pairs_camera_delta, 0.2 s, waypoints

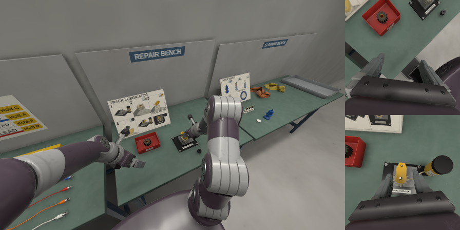R 100 125 806, -30 27 91, 78 -48 40, 54. L -179 206 534, 24 47 85, 87 29 -41, 94. Base. Camera 735, 0 -74 -67

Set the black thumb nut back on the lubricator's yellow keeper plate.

R: position x=+22 y=+20 z=-14 rotation rx=-5.6 ry=-3.9 rz=-14.9 | L: position x=+0 y=+0 z=+0 | base forward=+0 left=+0 turn_left=+0.0
